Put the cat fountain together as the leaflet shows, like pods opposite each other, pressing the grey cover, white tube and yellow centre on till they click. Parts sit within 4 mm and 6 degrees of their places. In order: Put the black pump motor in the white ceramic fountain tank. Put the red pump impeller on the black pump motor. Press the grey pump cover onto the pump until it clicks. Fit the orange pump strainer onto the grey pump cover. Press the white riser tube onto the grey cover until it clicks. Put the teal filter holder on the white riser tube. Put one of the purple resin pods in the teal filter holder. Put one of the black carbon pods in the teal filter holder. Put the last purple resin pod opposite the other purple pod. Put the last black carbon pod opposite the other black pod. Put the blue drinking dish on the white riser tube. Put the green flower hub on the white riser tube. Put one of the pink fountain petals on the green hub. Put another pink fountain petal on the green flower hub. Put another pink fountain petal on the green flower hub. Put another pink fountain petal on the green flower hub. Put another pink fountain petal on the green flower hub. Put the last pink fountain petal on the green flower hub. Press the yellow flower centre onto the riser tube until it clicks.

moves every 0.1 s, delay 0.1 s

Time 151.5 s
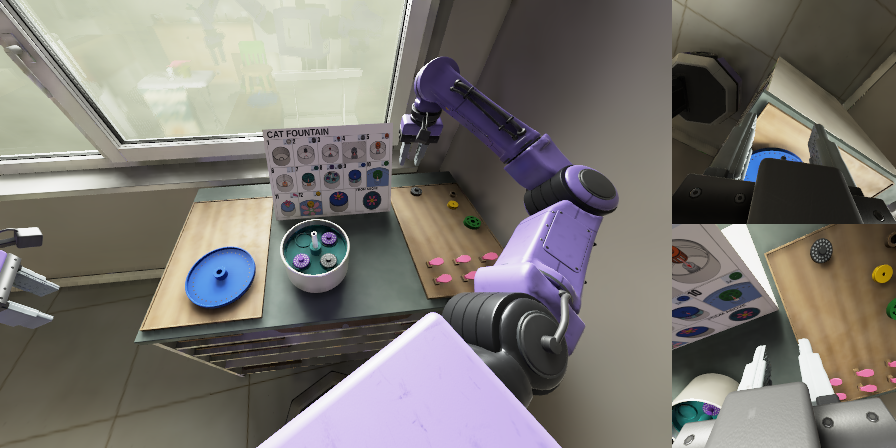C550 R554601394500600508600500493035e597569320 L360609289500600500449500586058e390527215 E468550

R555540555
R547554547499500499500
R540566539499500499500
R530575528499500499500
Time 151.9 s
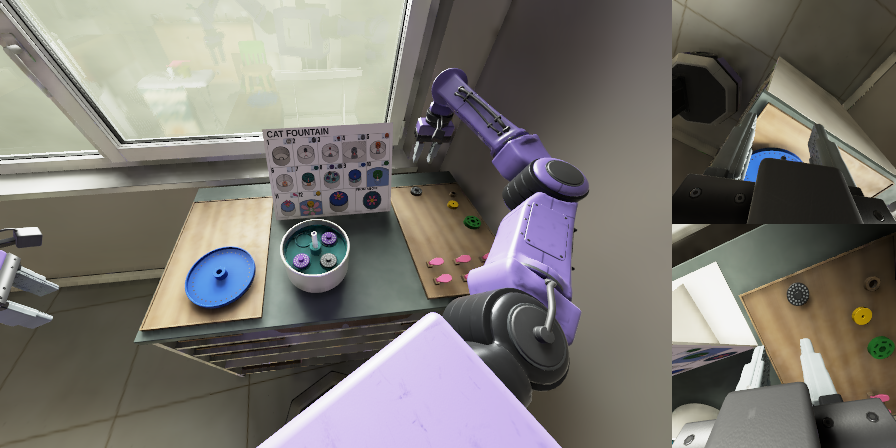C550 R570613411499600505600501493035e590569326 L360608289500600500449500586058e390527215 E468550

R521580519499501499503
R513575511
R508566506500500499500
R504550502
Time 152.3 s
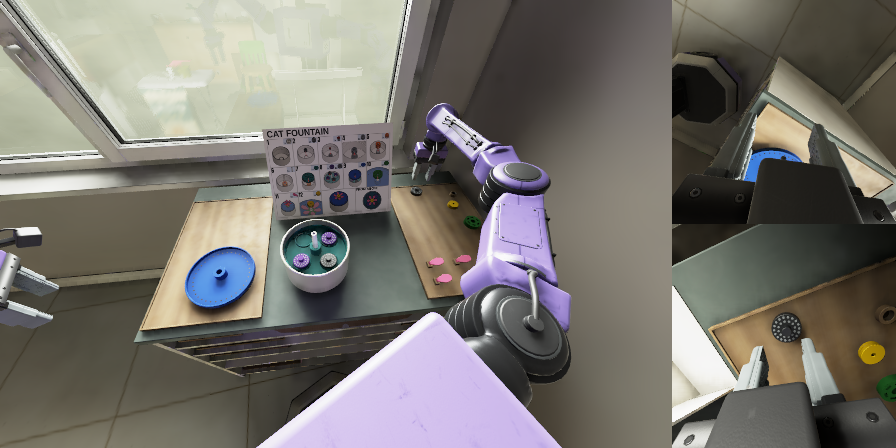C550 R576637417499600502600501493038e582575331 L360608289500600500449500586058e390527215 E468550

R502536501
R501521500
hold
hold
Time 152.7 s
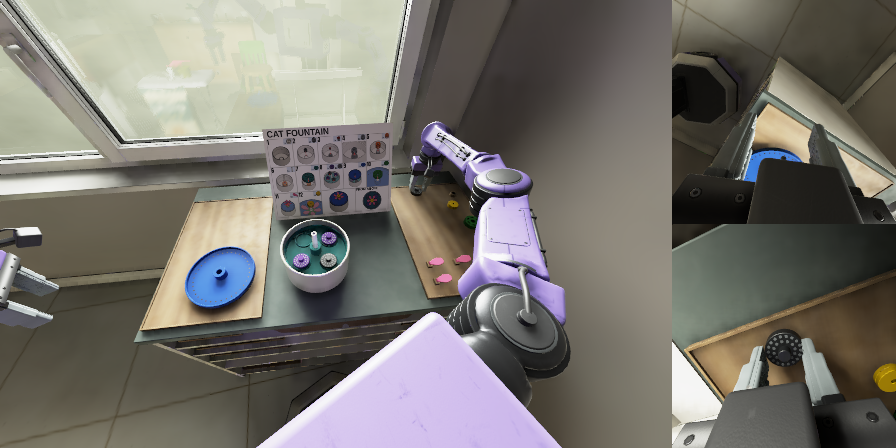C550 R577649417500600502600500493038e579579333 L360608289500600500449500586058e390527215 E468550

hold
hold
R500500500500500500461
hold
hold
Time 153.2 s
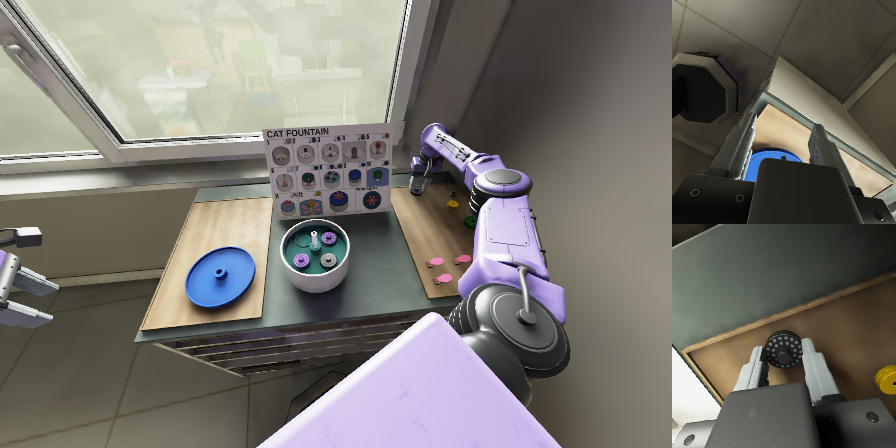C550 R577649417500600503600500493030e579579333 L360608289500600500449500586058e390527215 E468550

hold
R500499500
R500492500
R500481499e506497496
R499461498
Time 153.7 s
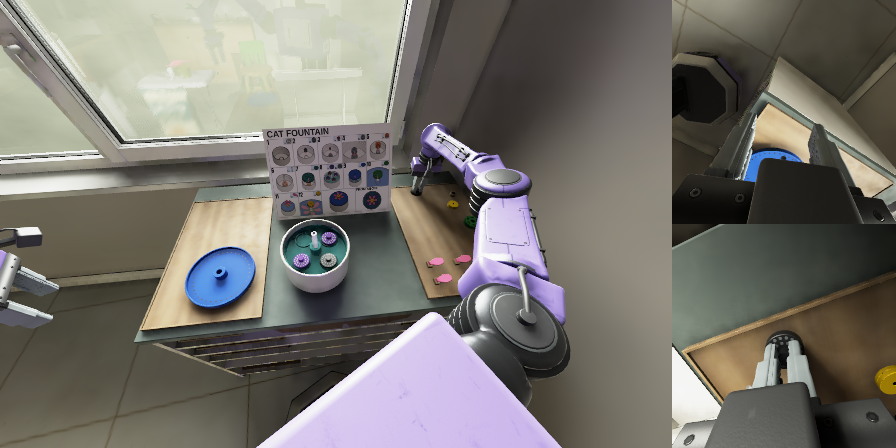C550 R577649417500600503600500493012e579579333 L360608289500600500449500586058e390527215 E468550

R497444496
R491429491
R483424485
R471429475
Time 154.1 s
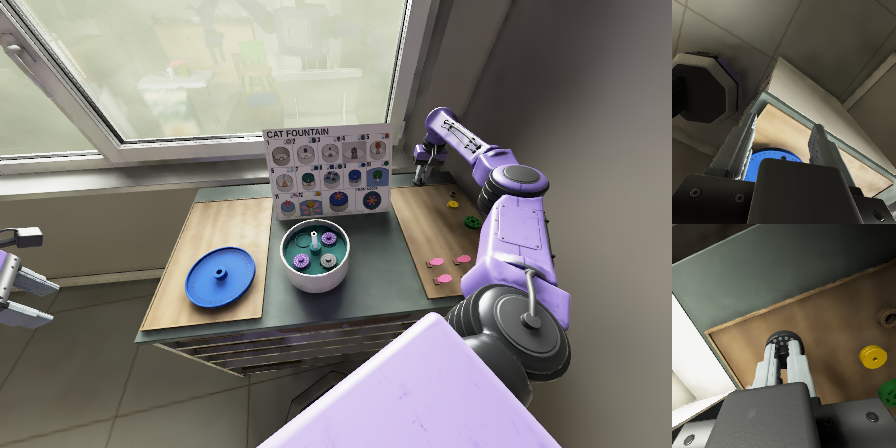C550 R576634416500600503600500493012e583575331 L360609289500600500449500586058e390527215 E468550

R460439465
R448457455
R441473449
R436489445e515504489
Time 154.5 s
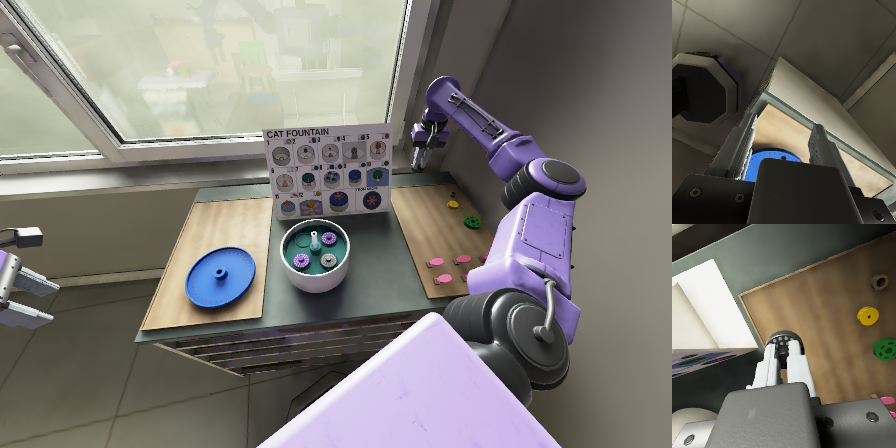C550 R565613407500600504600500493012e590569326 L360609289500600500449500586058e390527215 E468550

R434499444
R433505444
R432507445
R429508446
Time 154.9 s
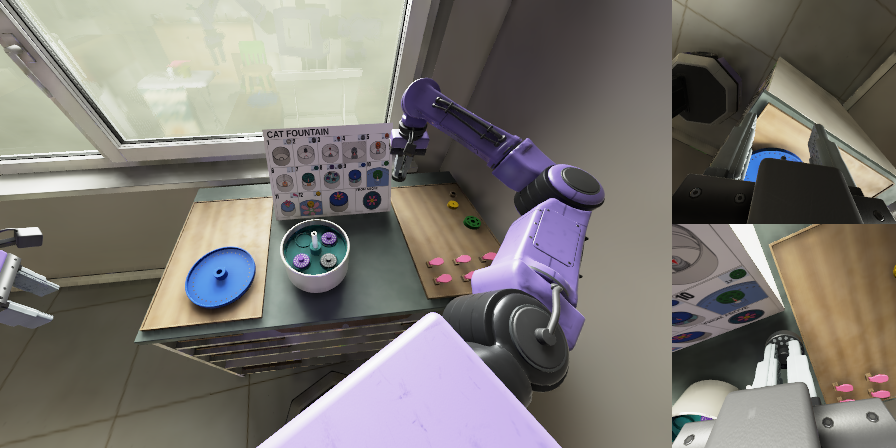C550 R544611390501600504600500493012e594570322 L360609289500600500449500586058e390527215 E468550

R428509448
R426509450
R425509452e469492521
R424508454e463491523
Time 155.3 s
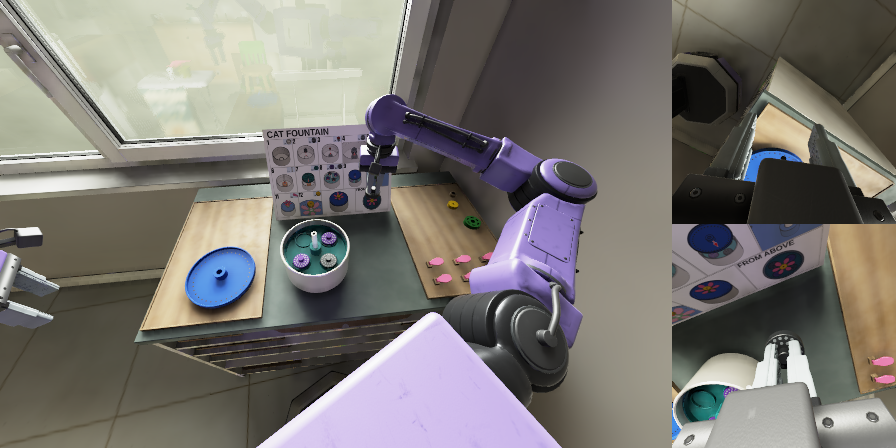C550 R522613374501600504600500493012e591568325 L360609289500600500449500586058e390527215 E468550

R424509456e456490524
R423511456e449490524
R424515457e445491522
R429522459e444495519
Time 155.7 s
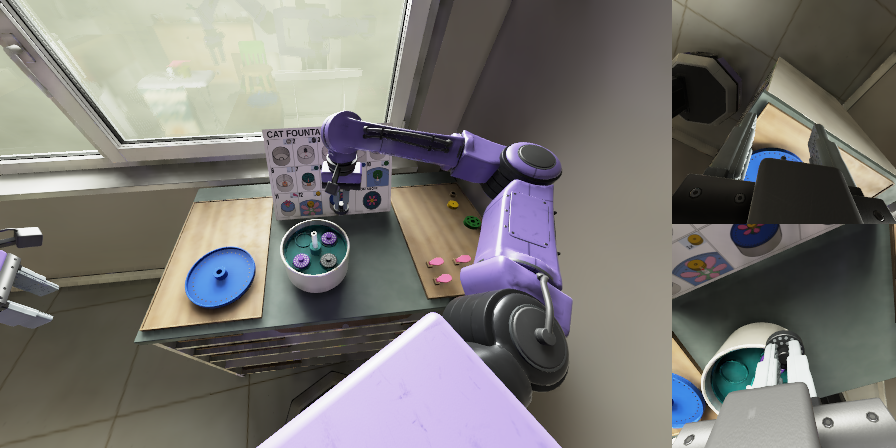C550 R498616360501600503600500493012e577565333 L360609289500600500449500586058e390527215 E468550

R437528464e448500515
R454530473e458507511
R471528483
R486520492
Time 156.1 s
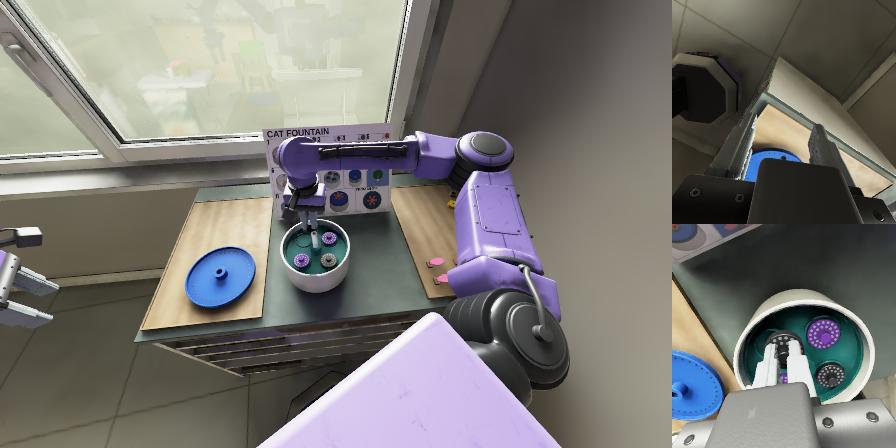C550 R478623349501600503600499493012e561564339 L360608289500600500449500586058e391527215 E468550

hold
hold
hold
hold
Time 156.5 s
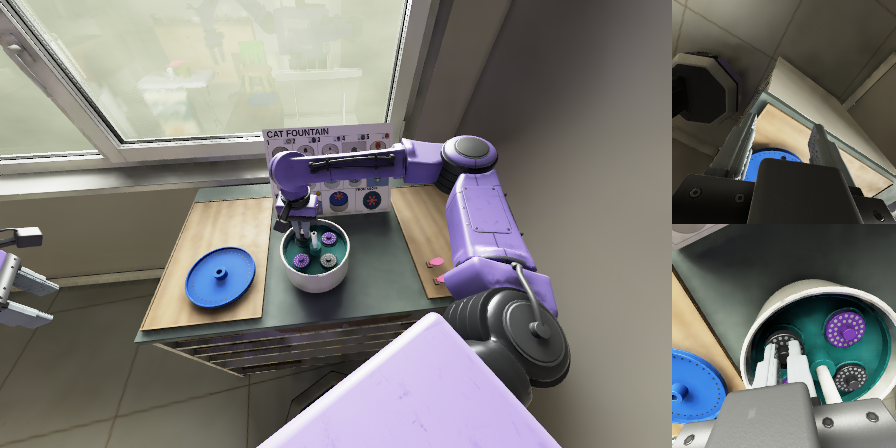C550 R474628347500600503600500493012e557566339 L360609289500600500449500586058e390527215 E468550

R500504499
R500507499
R500510499
R500510500
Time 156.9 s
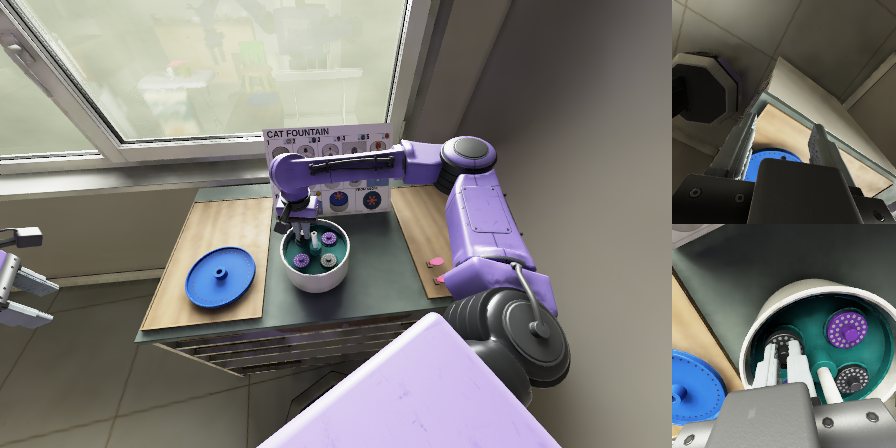C550 R474630347500600503600500493012e557566339 L360609289500600500449500586058e390527215 E468550

R500509500
R500507500
hold
R500502500
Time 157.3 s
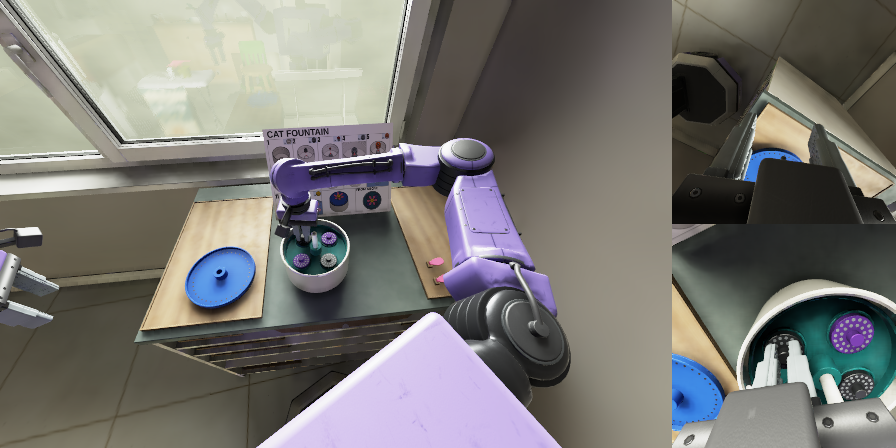C550 R474632347500600503600500493012e557568340 L360609289500600500449500586058e390527215 E468550

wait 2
R500501500500500500511 L507504504500501500500
R500499500 L515508510500503500500
R500493500 L531517521500507500500
R501482500500502500505 L545524531500510500500e507502527
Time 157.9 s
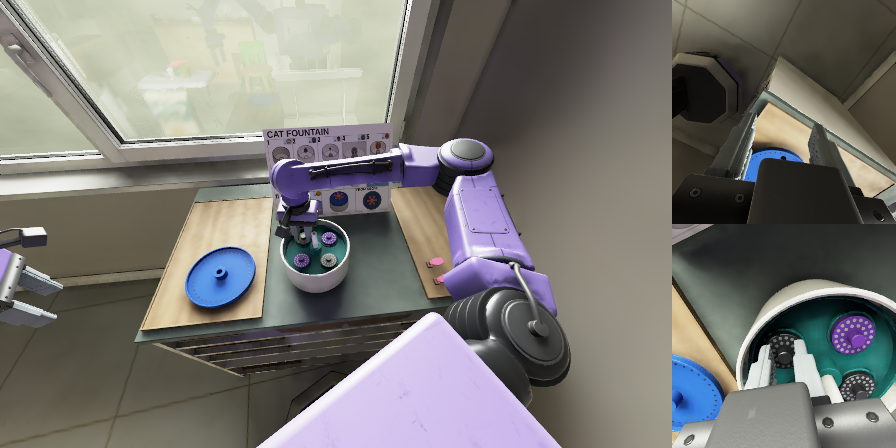C550 R474633347500600503600500493023e557568340 L362610290500600500450500586058e391527216 E468550

R502464501500507501500e504484497 L557530539500512500500e510505536
R504446502500514501508e506476495 L563534543500513500500e512508542
R510432505500521501500e510469492 L566536545500513500500e516510547
R519427509499526500508e516466489 L567537545501512500500e519513550
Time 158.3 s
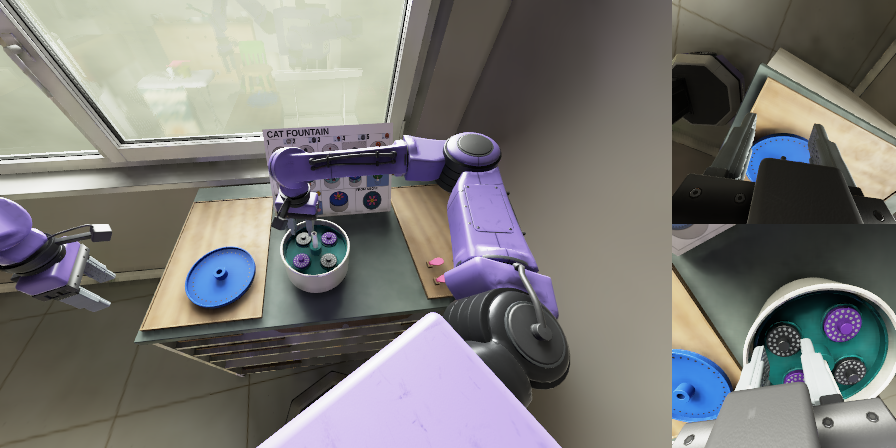C550 R474624347500600503599501487036e558563339 L377618301500600500460500592058e394528227 E468550

R534432517499529500500e527470486 L568537546501511500500e523517551
R547442524499532500507e536478483 L567538545501511500500e525522551
R560459530499532500500e545490482 L564538543501513500500e525526549
R568475534499530500505e548502482 L558539539501514500500
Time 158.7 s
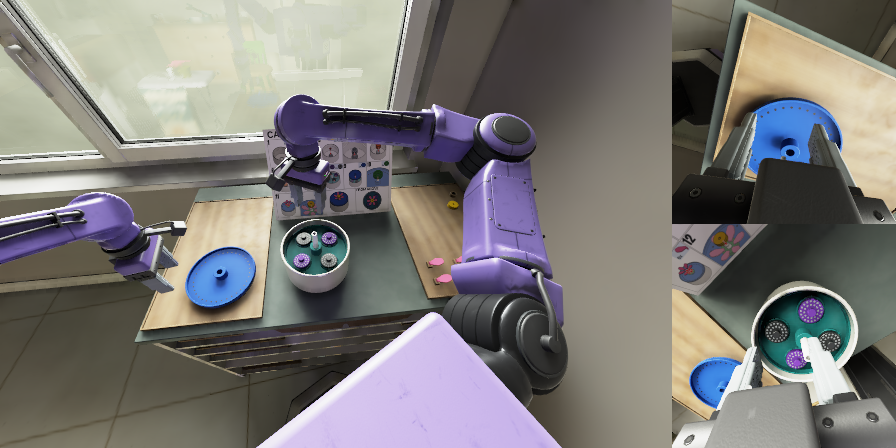C550 R483602352500600503591501458051e566554335 L398630315499600499472500596058e401533243 E468550

R573492536499528500500e549512482 L542538529501513499500
R574504537499525500504e548519481 L527537518501511499500
R575511538499522500500e544523481 L512532508
R574515538499519499504e539525481 L504527503501504500500
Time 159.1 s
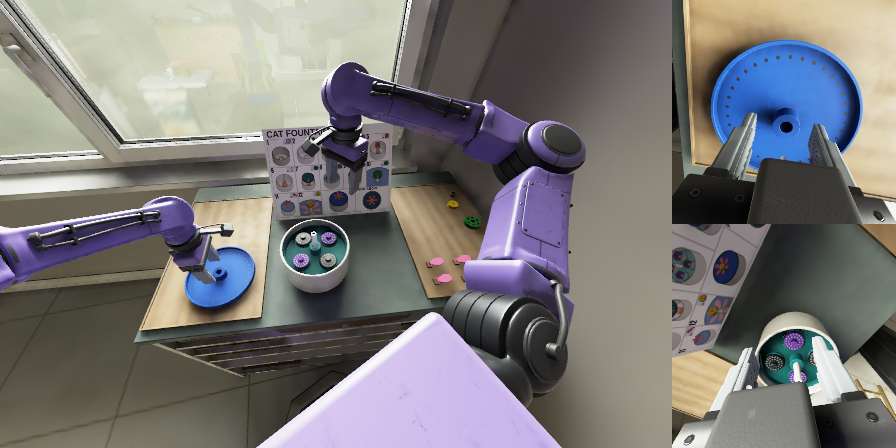C550 R505596362499600502573502432060e581556329 L413642325500600499486501599058e406542255 E468550

R575517538499517499500 L501517501
R575519537499517499506 L500509500
R572520536500519499500
R566521532500521499504
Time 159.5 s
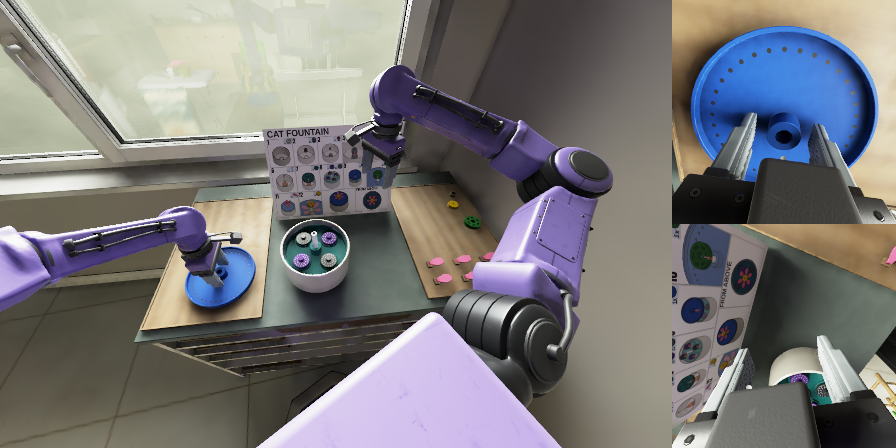C550 R528601375499600500558501419070e593564323 L415649326500600500490500599058e407546258 E468550

R550519525500521499500
R534517516500519499500
R518511509500513499500
hold
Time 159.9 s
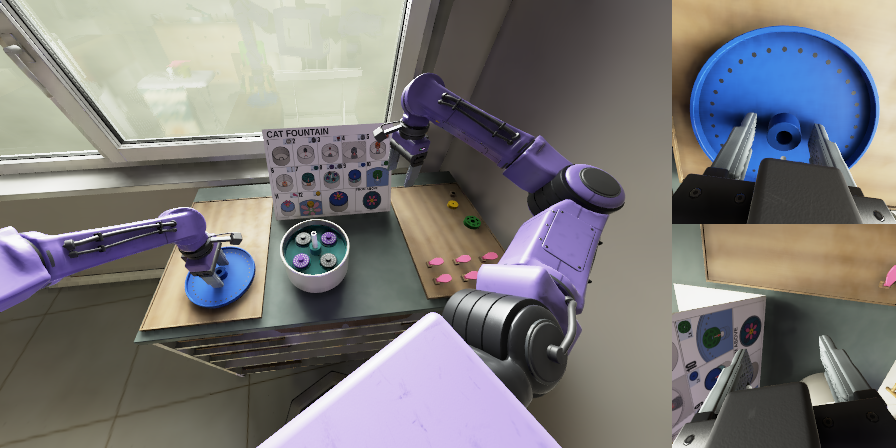C550 R546607383499600500539500408074e597568319 L414649326500600500490500599058e407546258 E468550

L500500500
hold
hold
L500500500500500500460
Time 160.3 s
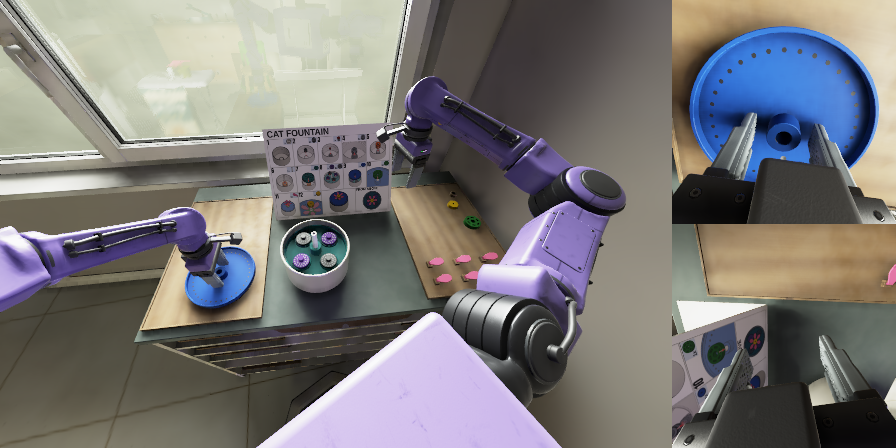C550 R548609384500600500533500406074e598569319 L415649326500600500490500599058e407546258 E468550

L500500500500500500460
L500500500500500500460
hold
Le495503499
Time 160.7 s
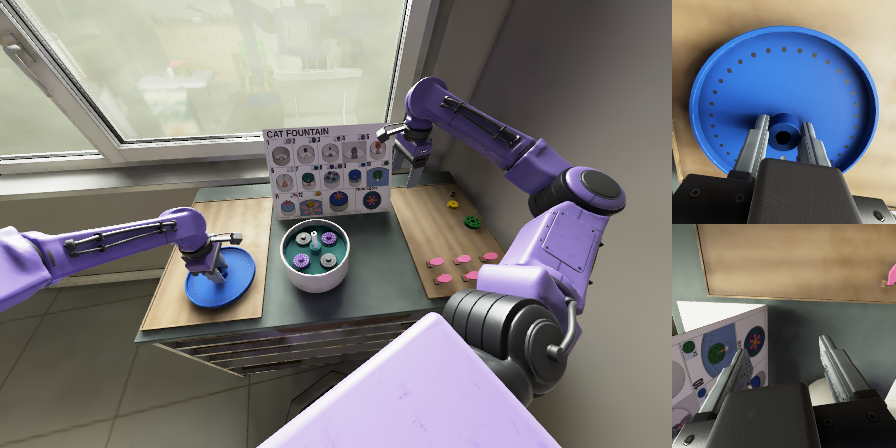C550 R548609384500600500533500406074e598569319 L415649326500600500490500599033e407546258 E468550

Le485510495
Le476518492
R500500500 Le471524490
Le470529489
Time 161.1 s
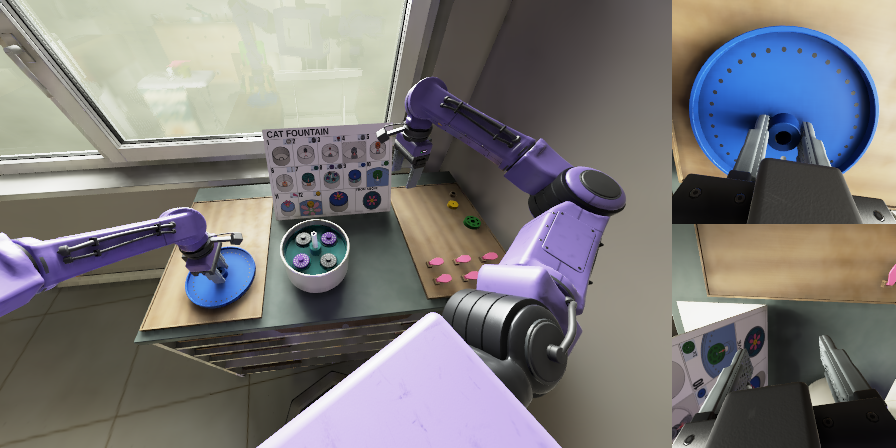C550 R548609384500600500533500406074e598569319 L415649326500600500490500599033e404548257 E468550

Le472531489
L499495500e479523490
L499487500e487510492
L501470501e495492492
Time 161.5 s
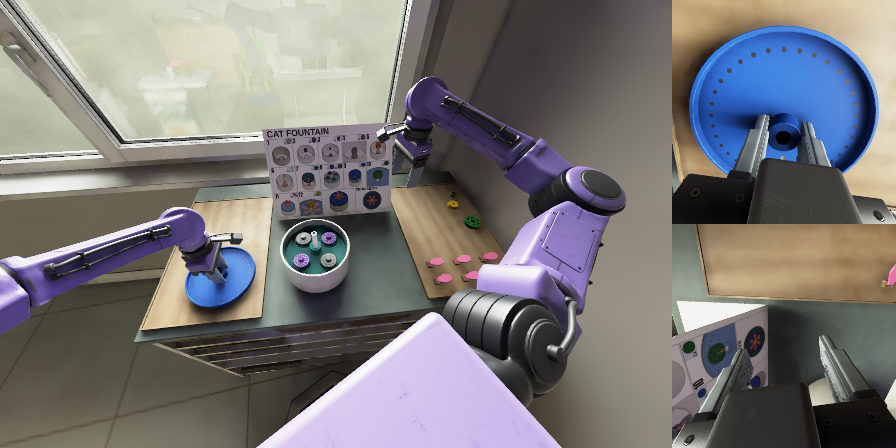C550 R548609384500600500533500406074e598569319 L415649326500600500490500599033e395557254 E468550

L506452501500501500500e500479491
L515437502e506470493
L525430503500502500500e512467495
L538432506e520467501
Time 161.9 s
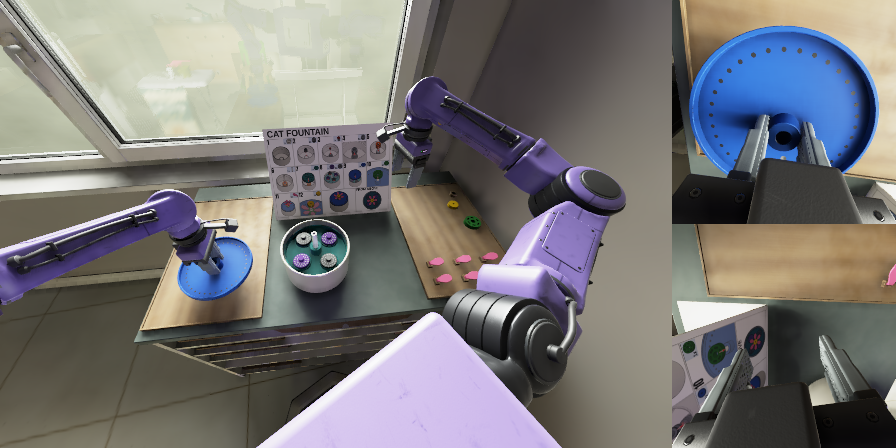C550 R548609384500600500533500406074e598569319 L417634327500600500490500600033e394553251 E468550

L550438508499502500500e528471507
L561449510499502500500e535475514
L570459511e541480518
L575470512e545486521
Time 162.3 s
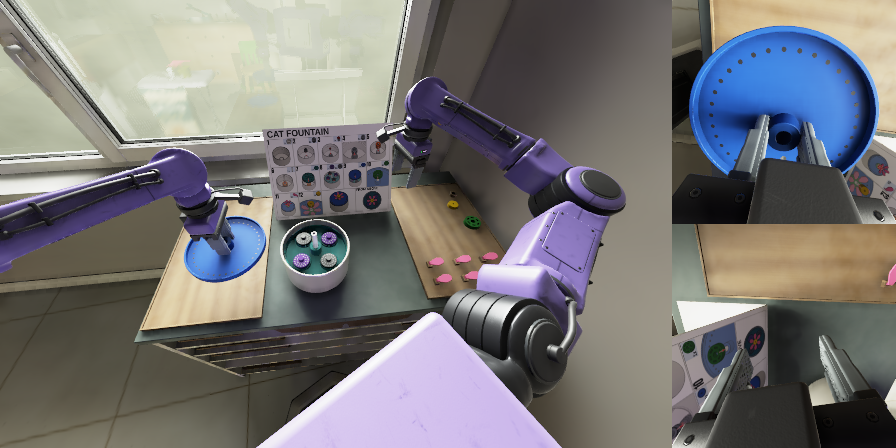C550 R548609384500600500533500406074e598569319 L433615329500600500492500600033e401543252 E468550

L578477513500501500500e548493523
L580483513
L581487513501502499500
L578492512e555506521
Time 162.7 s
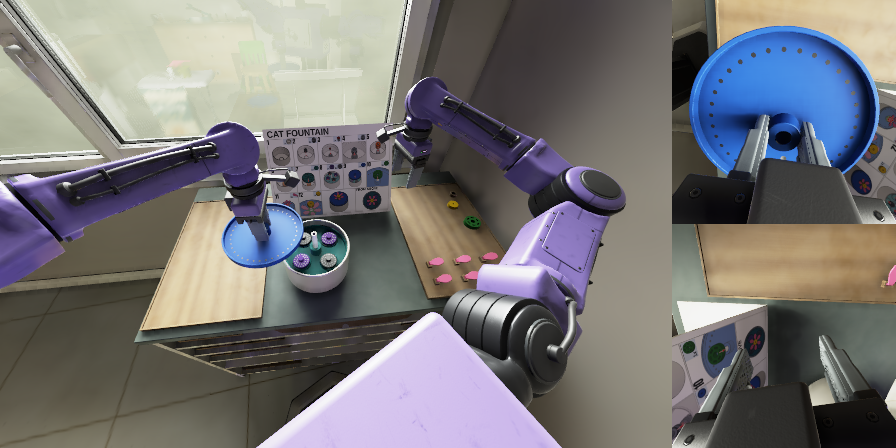C550 R548609384500600500533500406074e598569319 L457608334499600499493501600033e417540260 E468550

L573498511e554511520
L558504509500501500500e545514515
L540509506500501500500e529515512
L522509503e514513508
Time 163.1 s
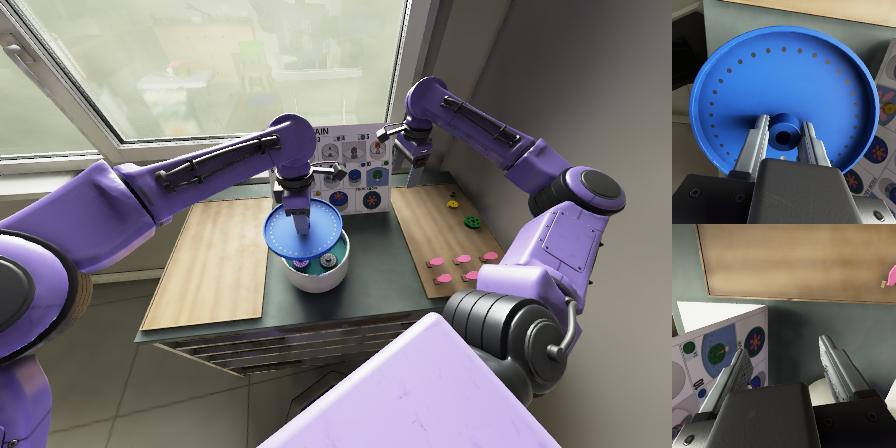C550 R548609384500600500533500406074e598569319 L479607337499600499495501600033e434542266 E468550

hold
L503503501
hold
hold
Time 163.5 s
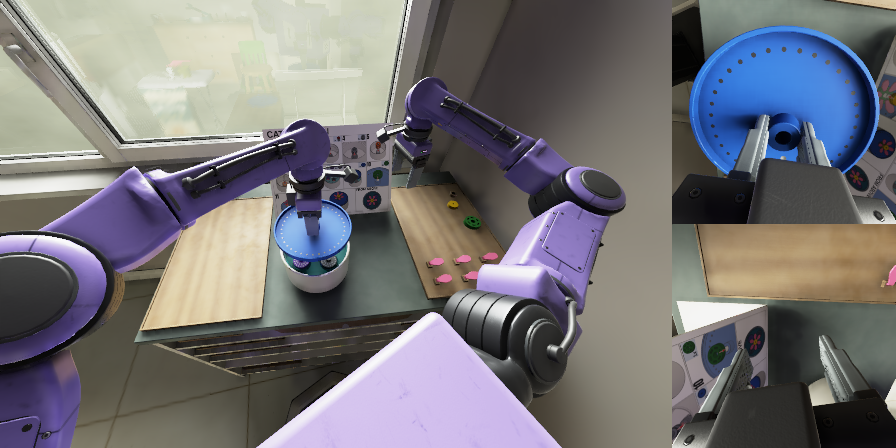C550 R548609384500600500533500406074e598569319 L483609338500600500495500600033e438546268 E468550

hold
L500507499
L499514498
L499516498
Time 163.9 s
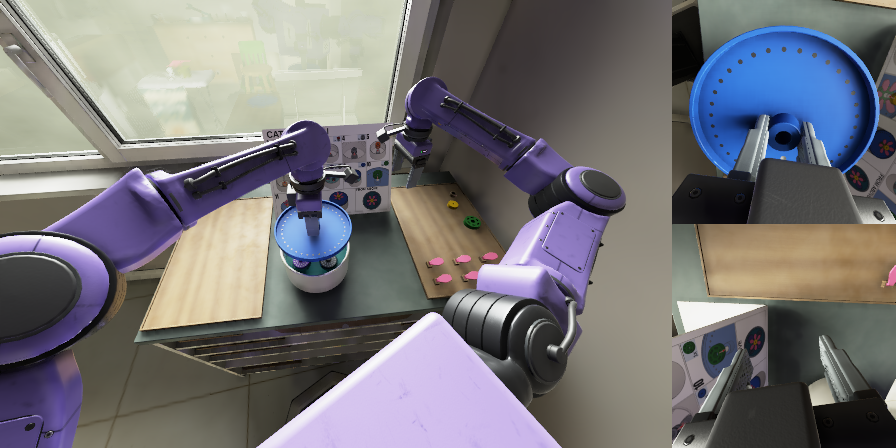C550 R548609384500600500533500406074e598569319 L483610338500600500495500600033e438546268 E468550

L499514499
L500509500
L500506499
L500503499
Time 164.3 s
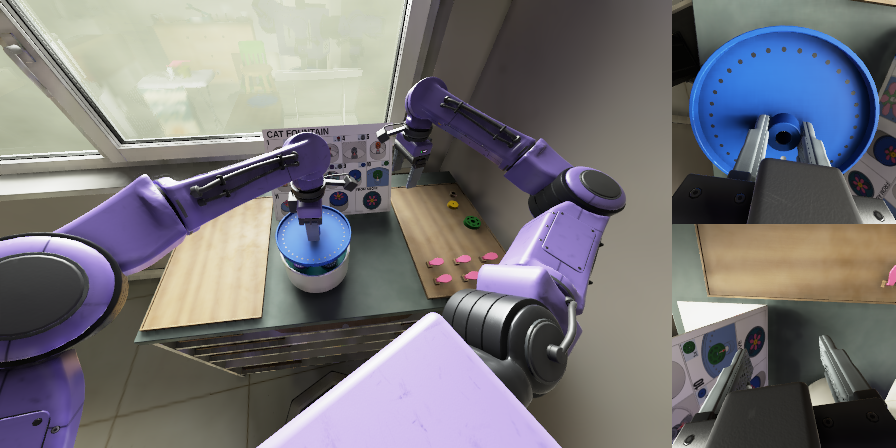C550 R548609384500600500533500406074e598569319 L483615338500600500495500600033e437547269 E468550

hold
hold
hold
L500509500
L500519500
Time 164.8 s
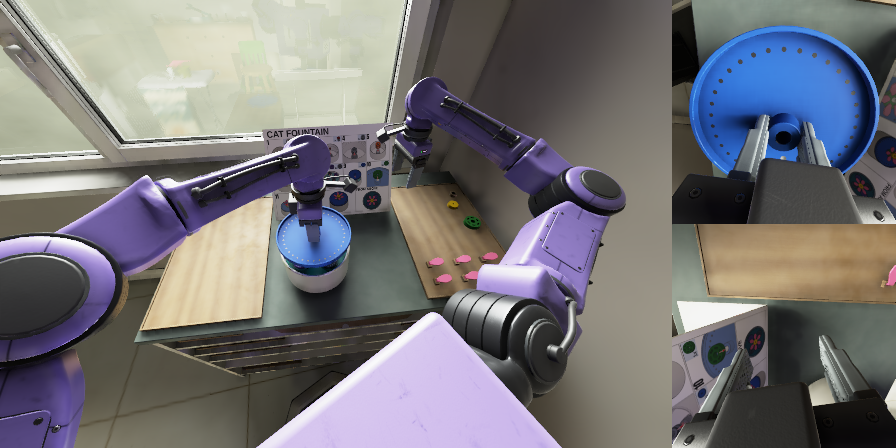C550 R548609384500600500533500406074e598569319 L483615338500600500495500600033e437547269 E468550

L500527499
L500528500e497513504
L500523500
L500517500
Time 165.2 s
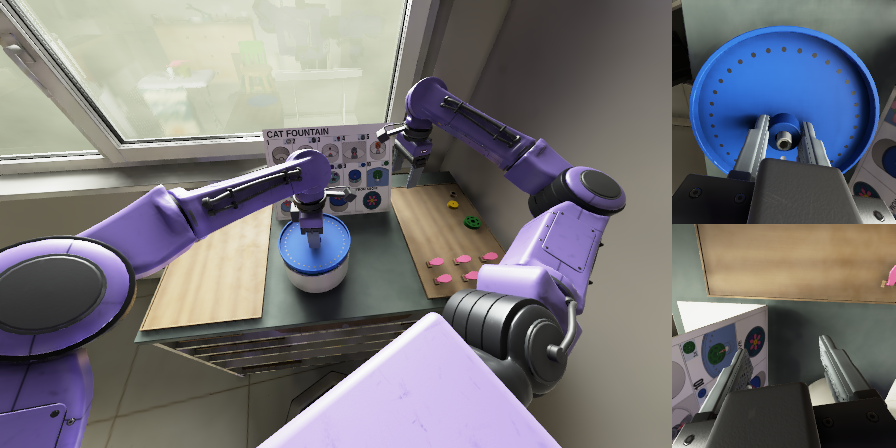C550 R548609384500600500533500406074e598569319 L483624338500600500495500600033e437550270 E468550

L500510499
hold
L500501499
hold
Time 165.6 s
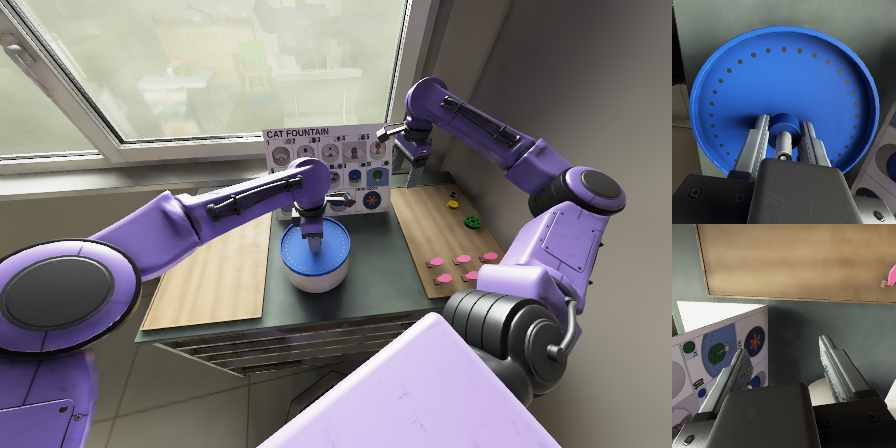C550 R548609384500600500533500406074e598569319 L483627338500600500495500600033e437552271 E468550

hold
L500501500500500500511
hold
hold
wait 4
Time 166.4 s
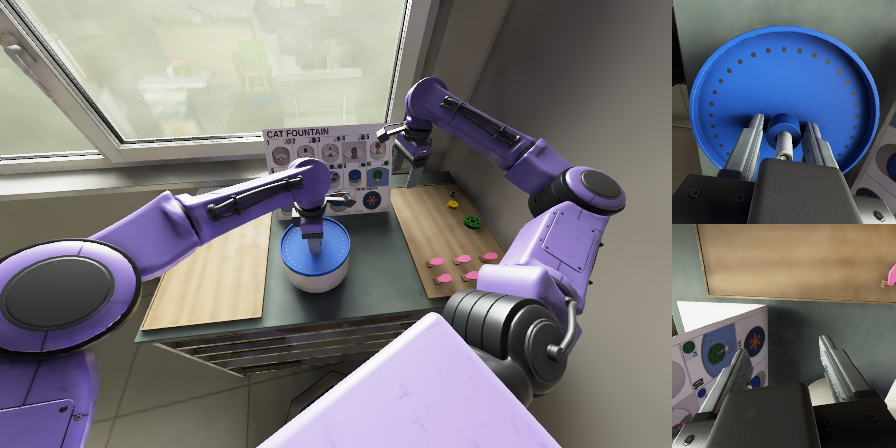C550 R548609384500600500533500406074e598569319 L483627338500600500495500600044e437552271 E468550

hold
L500496499
L500488499
L500475500
L500460500
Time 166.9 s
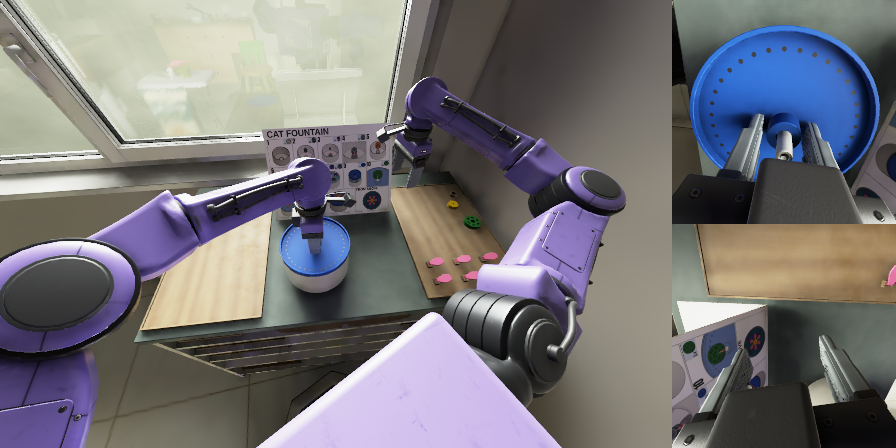C550 R548609384500600500533500406074e598569319 L483626337500600500495500600044e437552270 E468550

L500455500e500484493
L499459499
L499471499
L500484500
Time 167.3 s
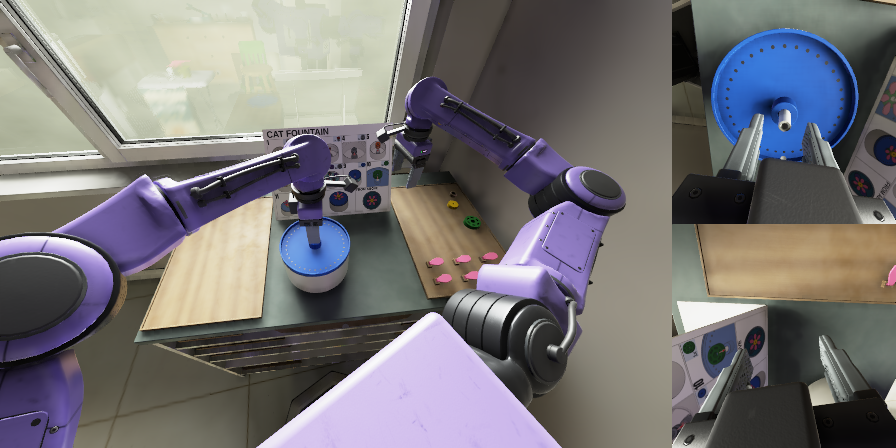C550 R548609384500600500533500406074e598569319 L483613338500600500495500600044e437547269 E468550

hold
hold
hold
hold
